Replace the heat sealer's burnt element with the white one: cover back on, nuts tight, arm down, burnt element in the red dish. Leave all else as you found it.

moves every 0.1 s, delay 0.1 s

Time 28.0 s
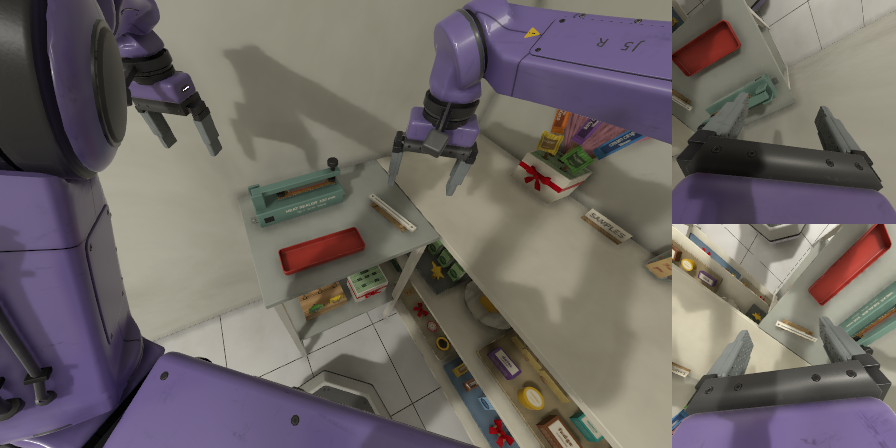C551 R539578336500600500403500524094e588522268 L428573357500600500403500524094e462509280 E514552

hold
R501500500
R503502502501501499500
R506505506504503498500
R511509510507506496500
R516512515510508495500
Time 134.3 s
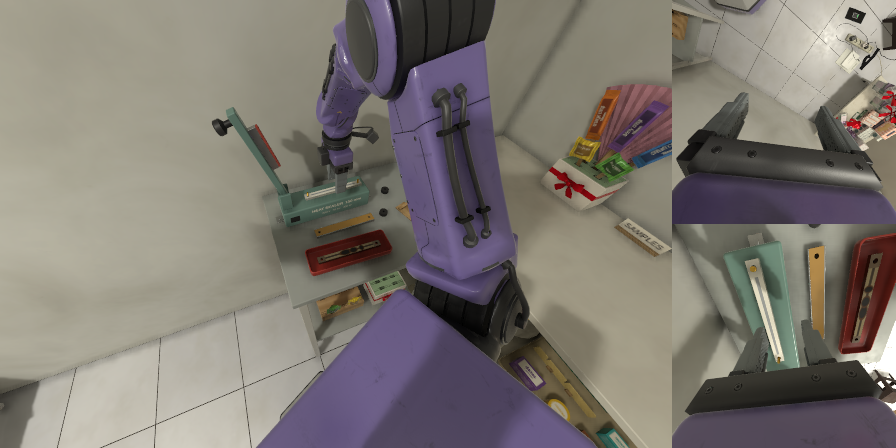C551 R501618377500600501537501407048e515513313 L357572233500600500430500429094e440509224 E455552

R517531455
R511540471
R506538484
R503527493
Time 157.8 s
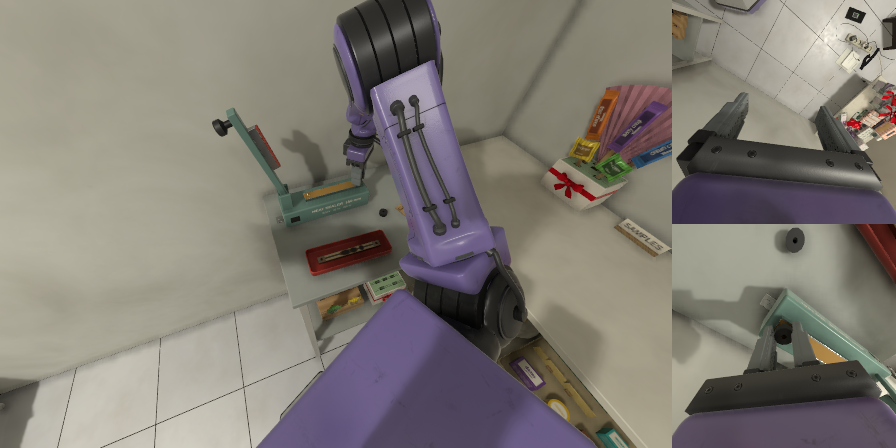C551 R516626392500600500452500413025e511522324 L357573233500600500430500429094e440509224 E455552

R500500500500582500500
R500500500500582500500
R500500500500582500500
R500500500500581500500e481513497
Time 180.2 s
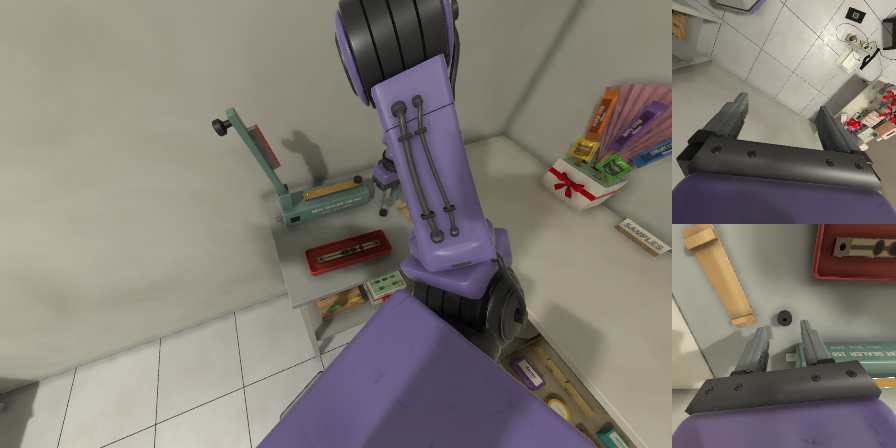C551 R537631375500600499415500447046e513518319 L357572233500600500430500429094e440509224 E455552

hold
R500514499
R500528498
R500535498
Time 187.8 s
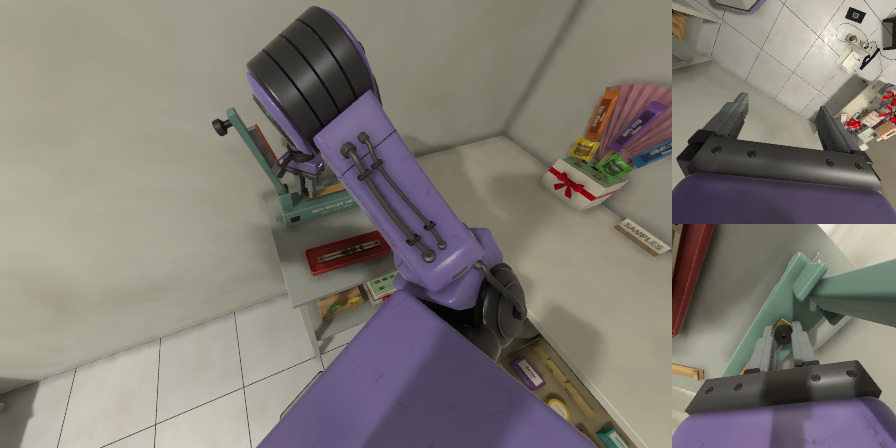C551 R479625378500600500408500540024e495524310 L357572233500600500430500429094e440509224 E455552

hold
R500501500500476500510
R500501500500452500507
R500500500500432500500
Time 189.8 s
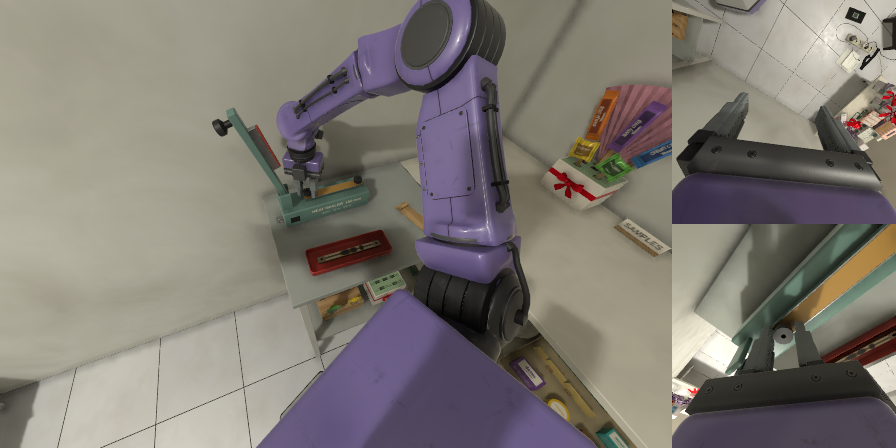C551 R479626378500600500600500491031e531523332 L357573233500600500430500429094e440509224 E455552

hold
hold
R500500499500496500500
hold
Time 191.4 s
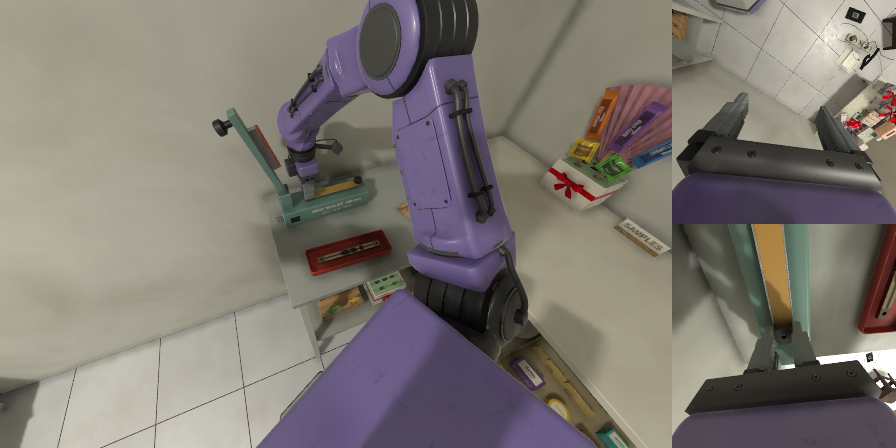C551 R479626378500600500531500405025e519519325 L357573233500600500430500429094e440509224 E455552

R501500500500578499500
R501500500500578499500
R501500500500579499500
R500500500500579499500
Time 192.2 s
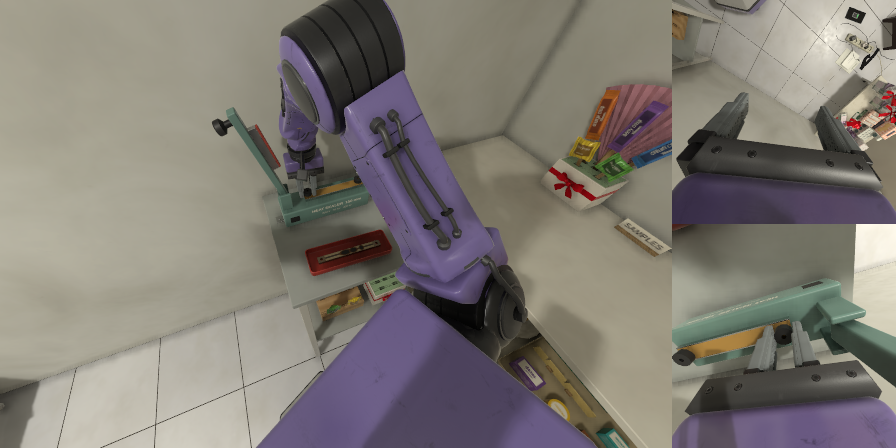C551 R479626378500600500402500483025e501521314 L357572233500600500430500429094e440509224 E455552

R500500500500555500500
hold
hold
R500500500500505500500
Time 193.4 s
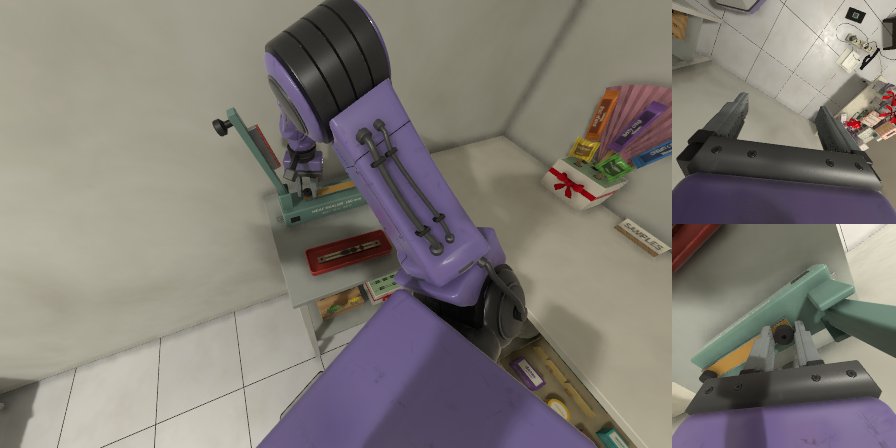C551 R479626378500600500400500494031e498523312 L357573233500600500430500429094e440509224 E455552

R500499500500422500500
R500500500500421500500e525494515
R500500500500421500500
R500500500500421500500
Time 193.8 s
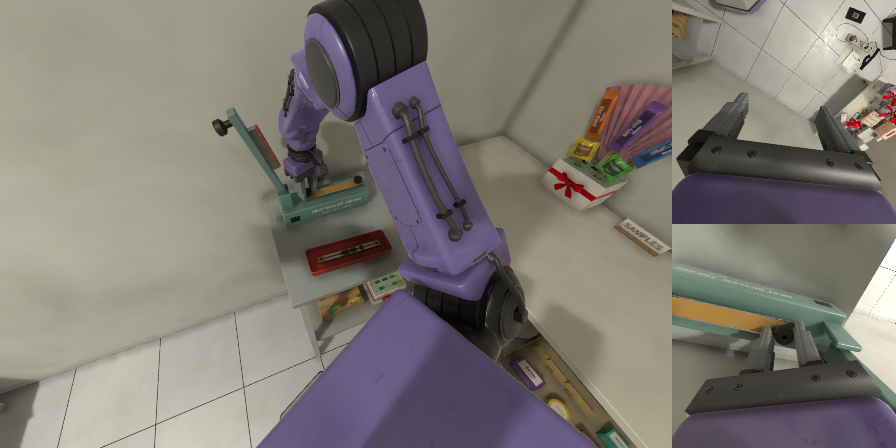C551 R479626378500600500439500421031e506520317 L357572233500600500430500429094e440509224 E455552

R500500500500421500500
R500499500500421500500
R500499500500421500500
R500500500500421500500
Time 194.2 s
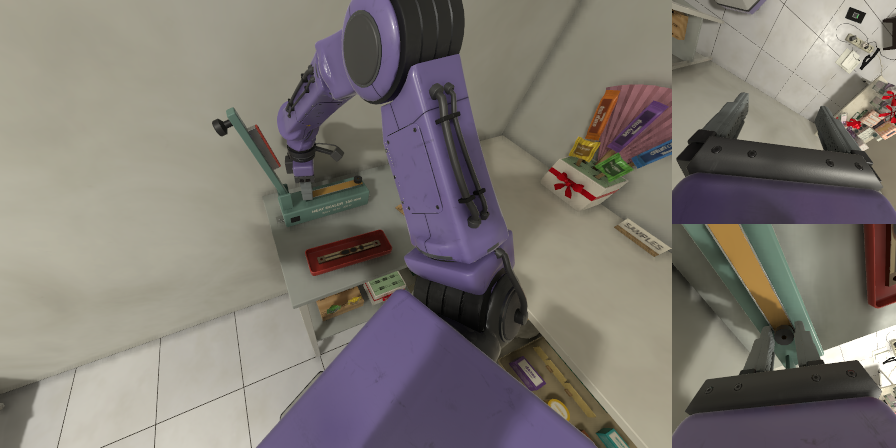C551 R479626378500600500520500402031e515519322 L357572233500600500430500429094e440509224 E455552

R499500500500422501500
R499500500500422501500e531508519
R500499500500422501500
R500499500500421500500
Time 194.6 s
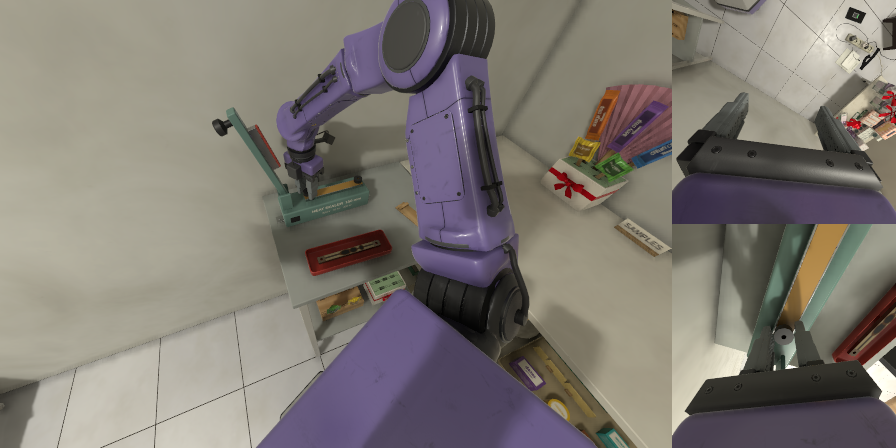C551 R479626378500600500587500450031e525521329 L357572233500600500430500429094e440509224 E455552

R500500500500425500500
R500500501500445500500
hold
hold
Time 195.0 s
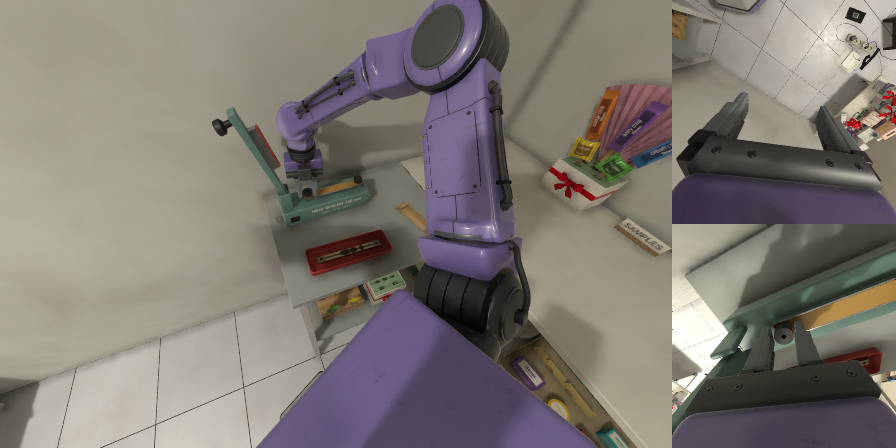C551 R479626378500600500598500522031e534525334 L357572233500600500430500429094e440509224 E455552

hold
hold
hold
R500500499500523500485
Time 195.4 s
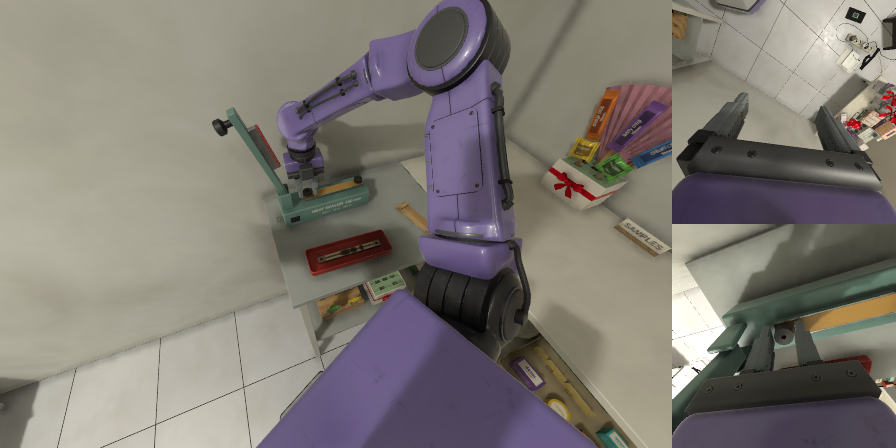C551 R479626378500600500596500528031e536526335 L357572233500600500430500429094e440509224 E455552

R500500499500547500500
R500500500500567500500
R500500499500575500500
R500500500500578500500
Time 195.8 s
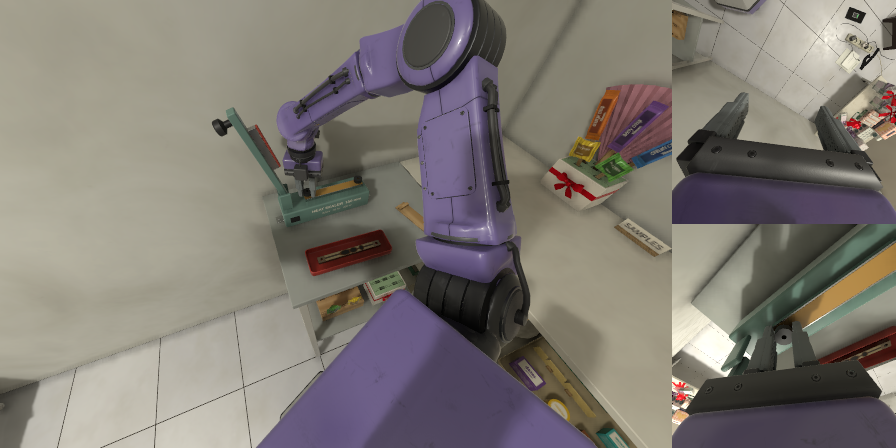C551 R479626378500600500598500481025e532523333 L357572233500600500430500429094e440509224 E455552

R500500500500578500500
R500500500500579499500
R500500500500579499500
R500500500500579499500
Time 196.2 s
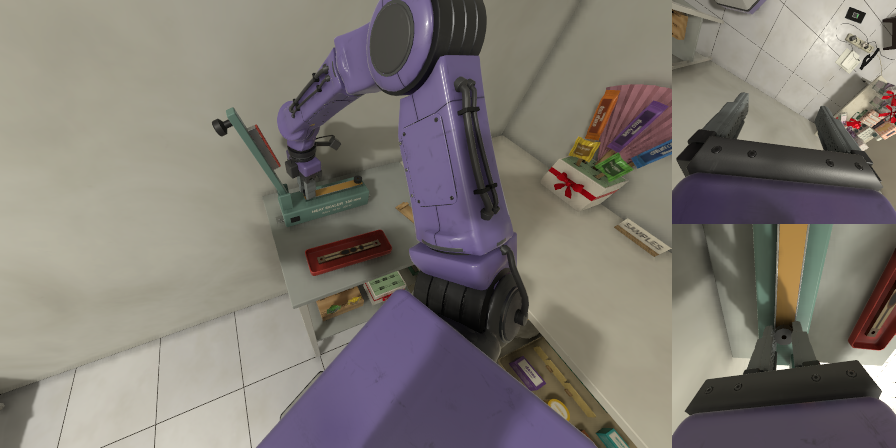C551 R479626378500600500550500414025e522520327 L357572233500600500430500429094e440509224 E455552

R500500500500578499500e465499478
R500500500500578499500
R500500500500578499500
R500500500500579499500
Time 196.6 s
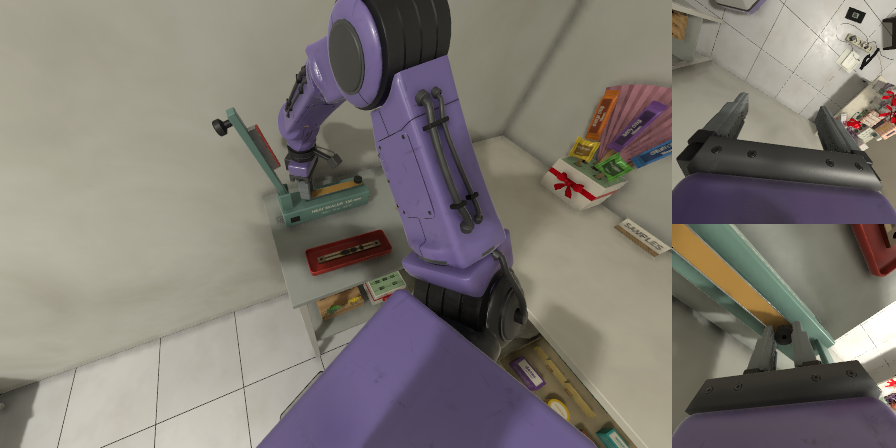C551 R479626378500600500468500405025e512519320 L357572233500600500430500429094e440509224 E455552

R500500500500579500500
R500500500500579500500
R500500500500579500500
R500500500500579500500
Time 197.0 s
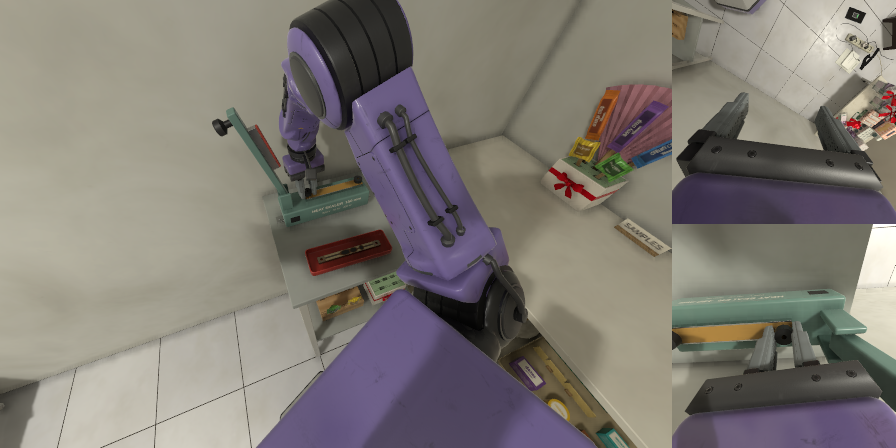C551 R479626378500600500407500462025e503521315 L357572233500600500430500429094e440509224 E455552

R500500500500575500500e476511486
R500500500500555500500
hold
hold
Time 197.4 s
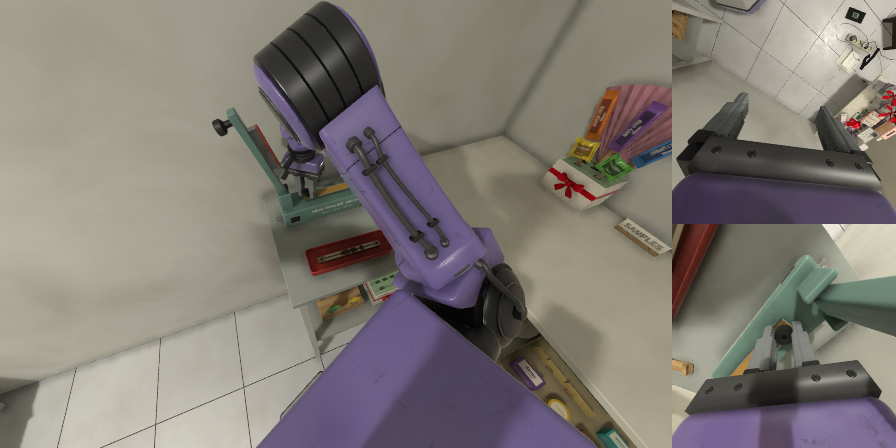C551 R479626378500600500406500534025e496524310 L357572233500600500430500429094e440509224 E455552

hold
hold
hold
R500500500500477500510
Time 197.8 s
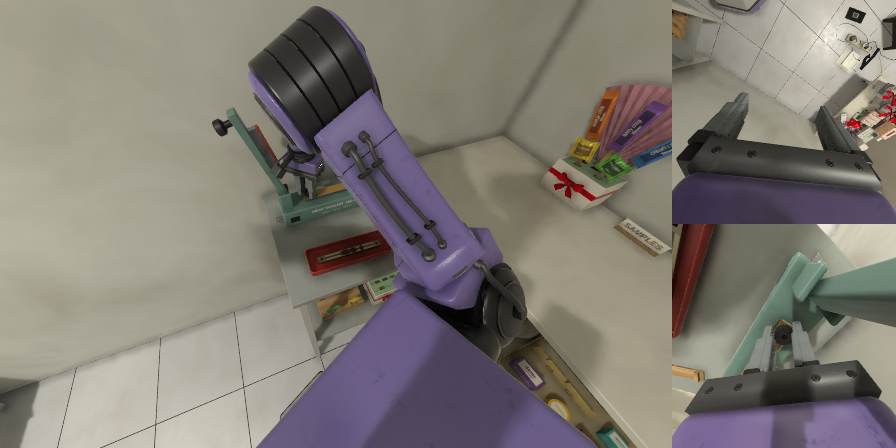C551 R479626378500600500408500540025e495524310 L357572233500600500430500429094e440509224 E455552

R500500500500453500506
R500500500500433500500
R501500501500425500500
R500500500500423500500
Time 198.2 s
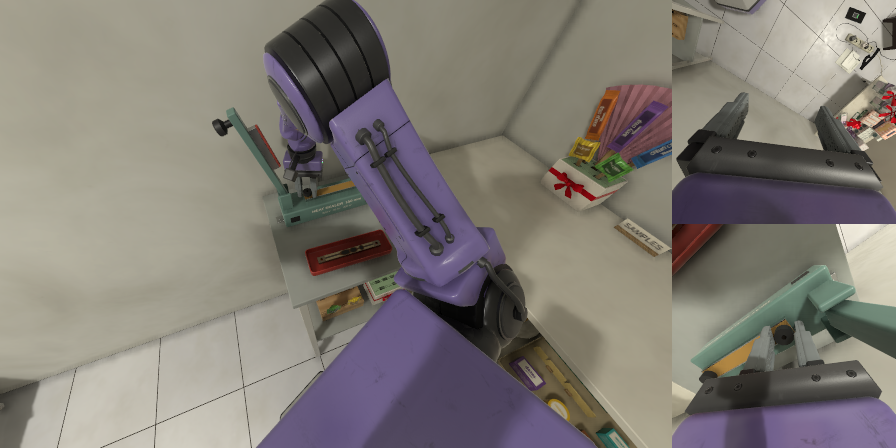C551 R479626378500600500400500494031e498523312 L357572233500600500430500429094e440509224 E455552

R500499500500422500500e523493513
R500499500500422500500
R500499500500421500500
R500500500500421500500
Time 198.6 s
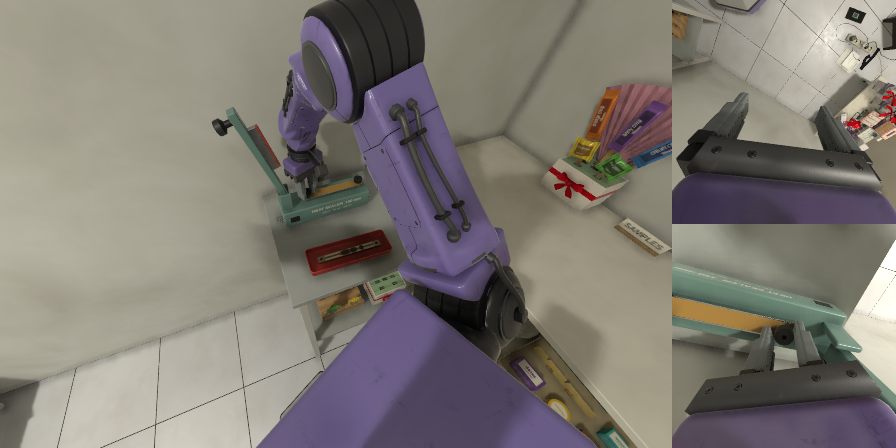C551 R479626378500600500438500421031e506520317 L357572233500600500430500429094e440509224 E455552

R500500500500421501500
R500500500500421501500
R500499500500421501500
R500500500500421500500e529503518
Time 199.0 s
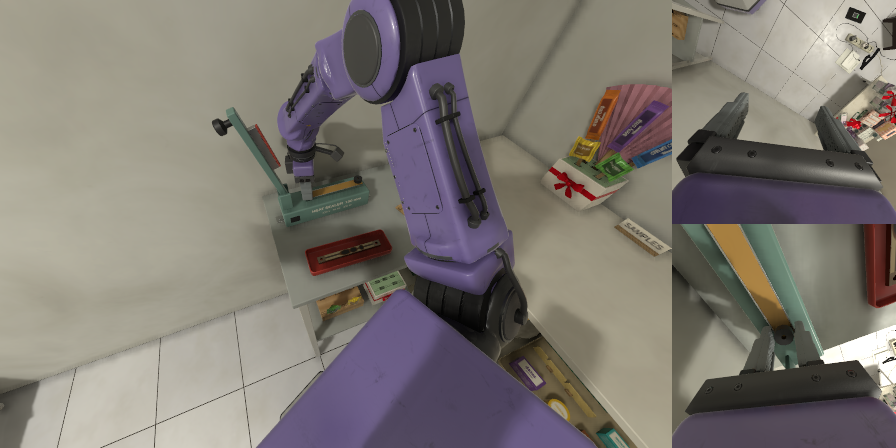C551 R479626378500600500519500402031e515519322 L357572233500600500430500429094e440509224 E455552

R500499500501422500500
R499500500501422500500
R499500500500422500500
R500500500500421500500
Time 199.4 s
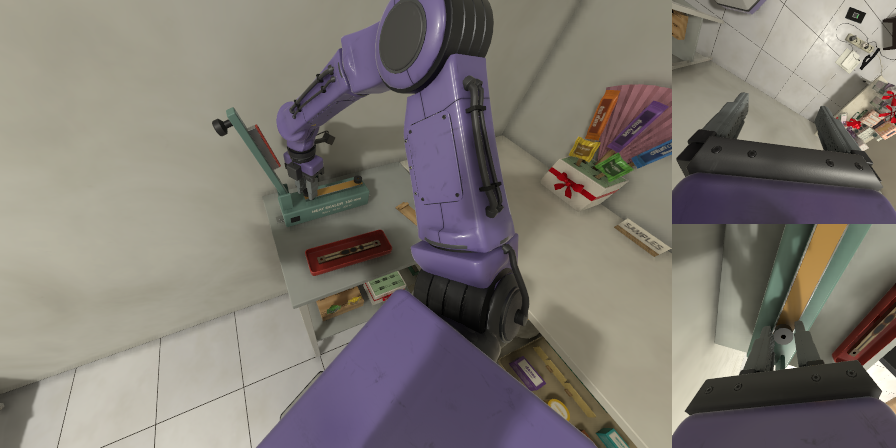C551 R479626378500600500587500450031e525520328 L357572233500600500430500429094e440509224 E455552

R500500501500425500500
R500499501500445501500
hold
R500499500500487500500
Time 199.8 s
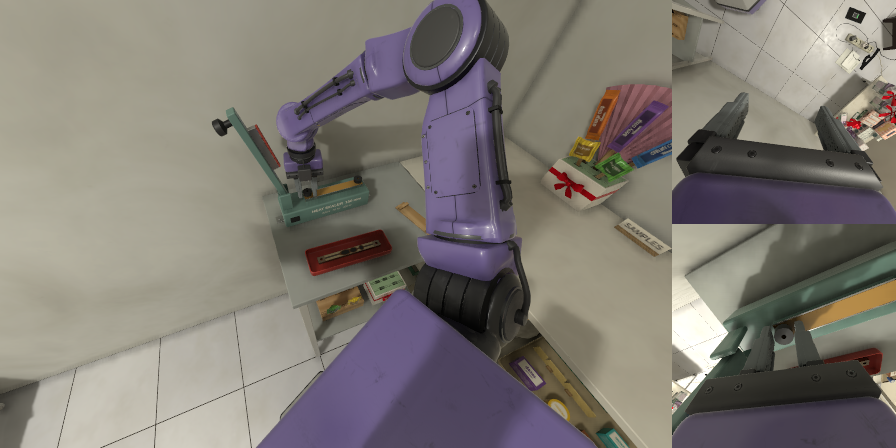C551 R479626378500600500598500522031e534525334 L357572233500600500430500429094e440509224 E455552

hold
hold
hold
R500500500500524500485
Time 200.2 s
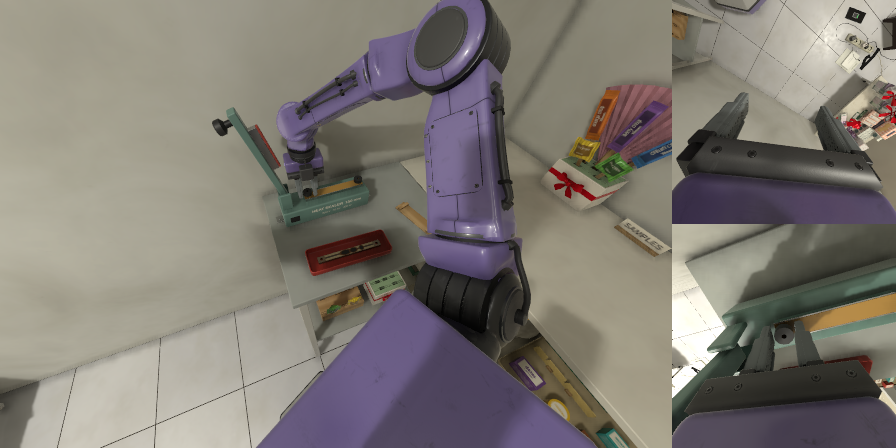C551 R479626378500600500596500528031e536525335 L357572233500600500430500429094e440509224 E455552

R500500500500548500500
R500500500500567500500
R500500500500575500500
R500500500500577500500
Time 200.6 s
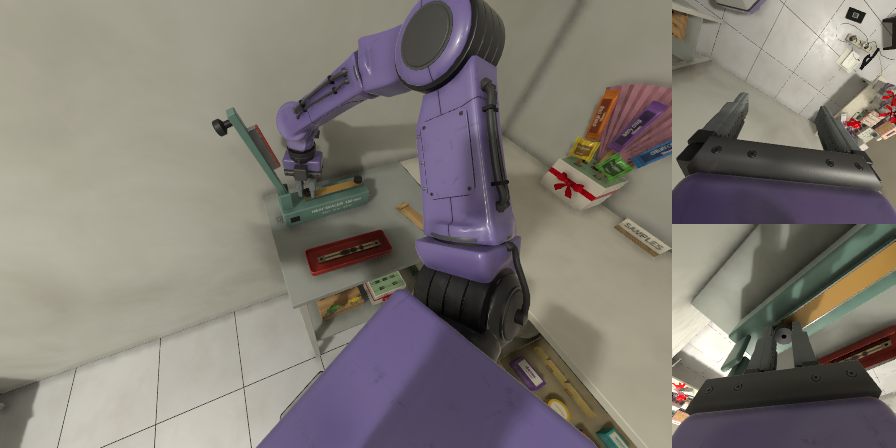C551 R479626378500600500598500480024e531523333 L357572233500600500430500429094e440509224 E455552

R500500500500578500500
R500500500501578499500
R501500500500579499500
R501500500500579499500e464497478
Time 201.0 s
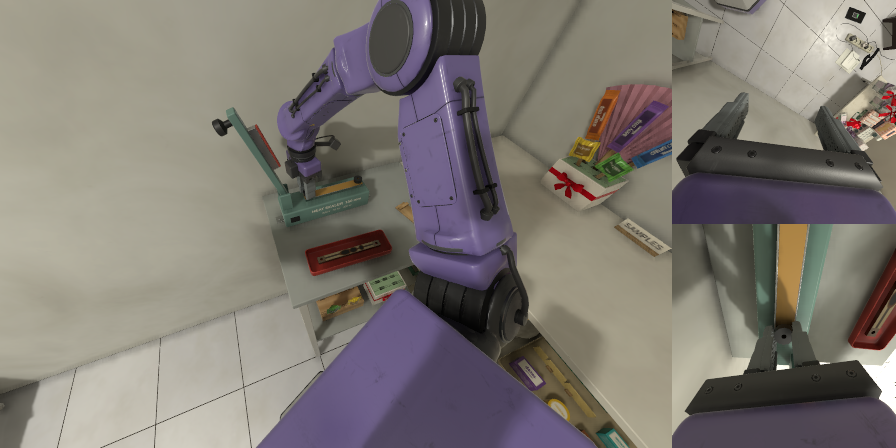C551 R479626378500600500551500414024e522520326 L357572233500600500430500429094e440509224 E455552

R501500500500579499500
R501500500500578499500
R500500500500578499500
R500500500500579499500
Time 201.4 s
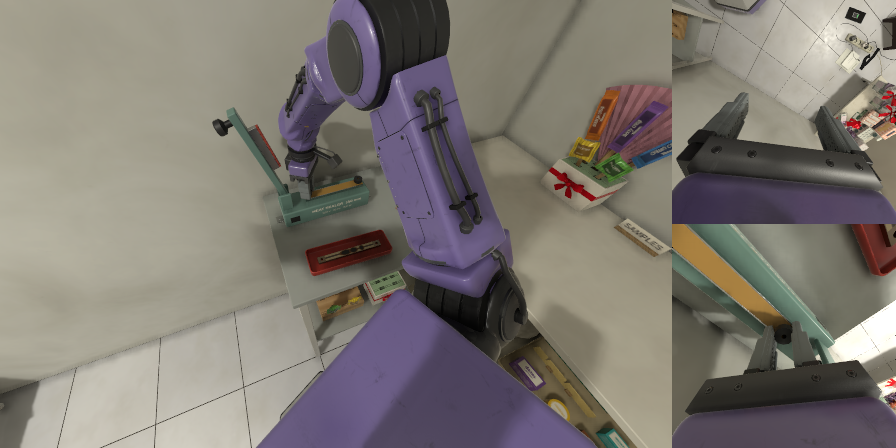C551 R479626378499600500468500405024e512519320 L357573233500600500430500429094e440509224 E455552

R500500500500579499500
R500500500500579499500
R500500500500579500500
R500500500500578500500e474511484
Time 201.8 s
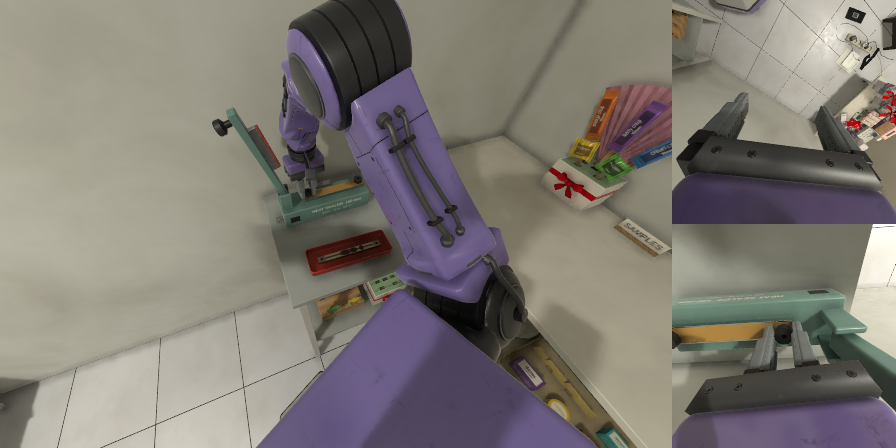C551 R479626378500600500407500462024e503521315 L357573233500600500430500429094e440509224 E455552

R500500500500575500500
R500500500500555499500
R500500500500532499500
hold
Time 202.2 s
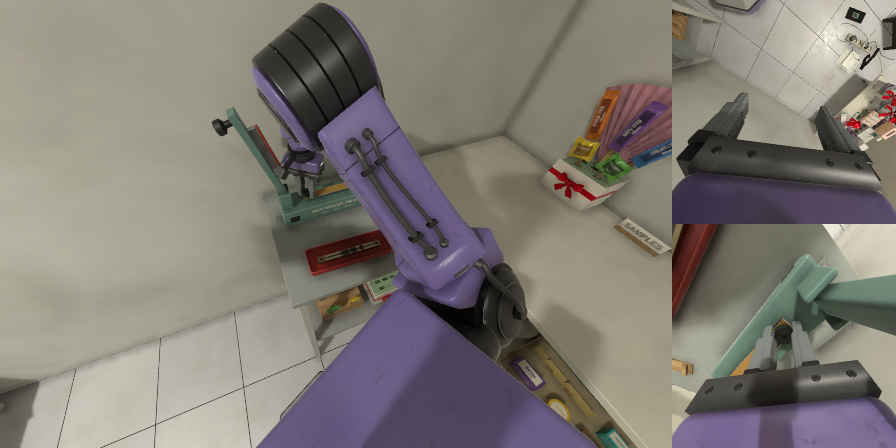C551 R479626378499600500406499534024e496524310 L357572233500600500430500429094e440509224 E455552

hold
hold
hold
R500500500500477500510
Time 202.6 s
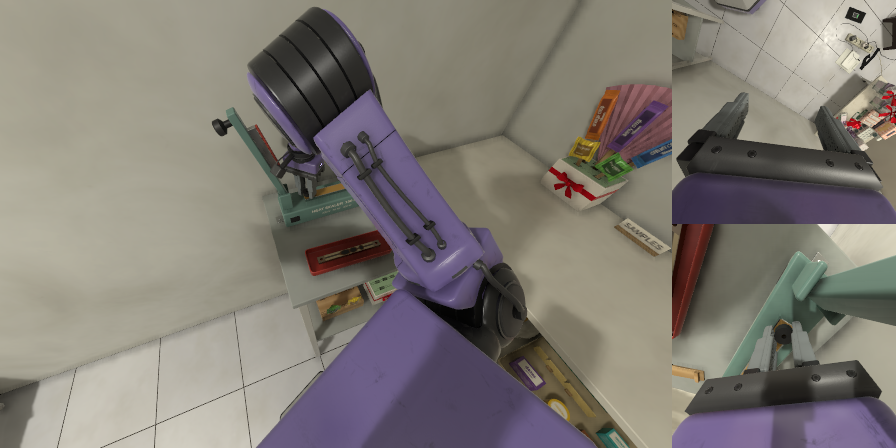C551 R479626378500600500409500540024e495524310 L357572233500600500430500429094e440509224 E455552

R500500500500453500507
R501500500500433500500
R501500500500425500500
R500500500500422500500e521492513
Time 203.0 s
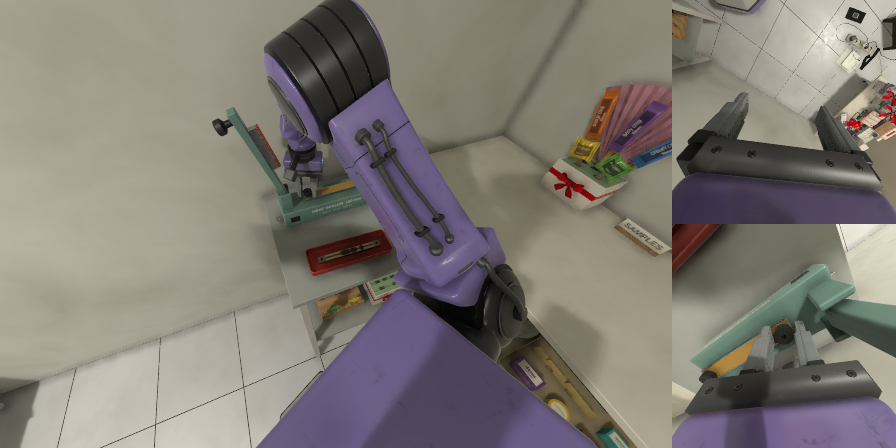C551 R479626378500600500400500494031e498523312 L357572233500600500430500429094e440509224 E455552

R500500500500422500500
R500500500500421500500
R500500500500421500500
R500499500500421500500
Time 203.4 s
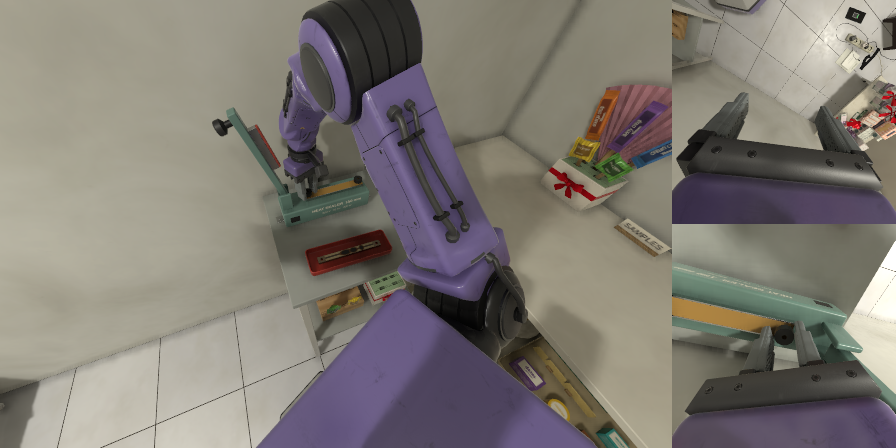C551 R479626378500600499439500421031e505520317 L357573233500600500430500429094e440509224 E455552

R500499500500421500500
R500499500500422500500
R500500500500422500500
R500500500500422501500
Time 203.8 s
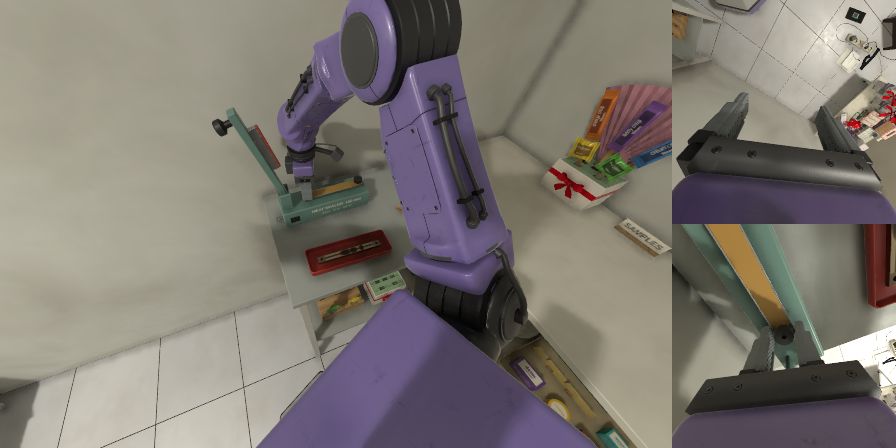C551 R479626378500600500519499402031e515519322 L357572233500600500430500429094e440509224 E455552

R500500500500421501500e531505518
R500500500500421501500
R499500500500421500500
R500499500500421500500
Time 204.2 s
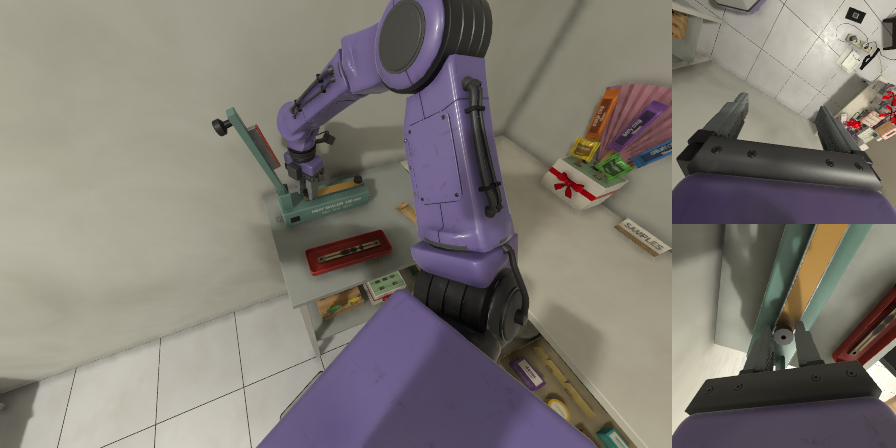C551 R479626378500600500587500450031e524521328 L357572233500600500430500429094e440509224 E455552

R500499501500426500500
R500499501500445501500
hold
hold
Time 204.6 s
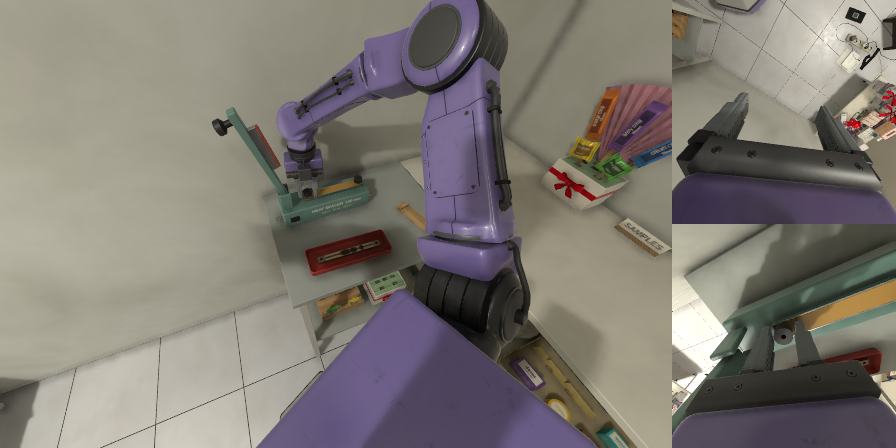C551 R479626378500600500598500521031e534525334 L357572233500600500430500429094e440509224 E455552

hold
R500500499
hold
R500500500500504500485
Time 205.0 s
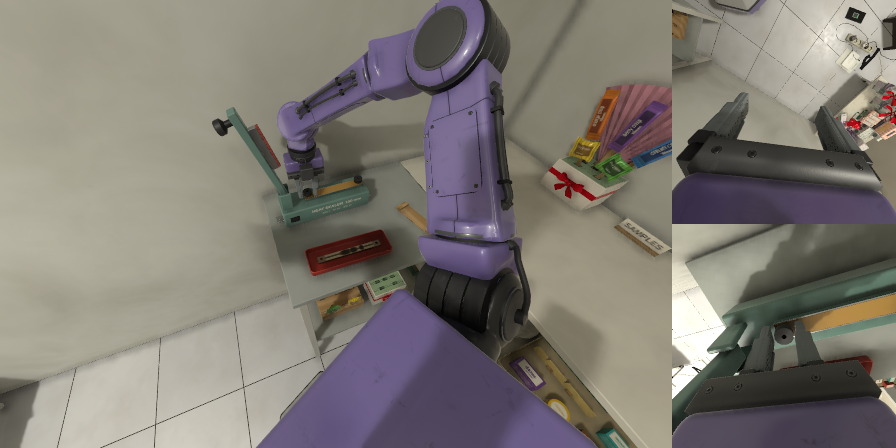C551 R479626378500600500596500528031e535525335 L357572233500600500430500429094e440509224 E455552

R500500500500524500500
R500500500500547500500
R500500500500565499500
R500500500500574499500
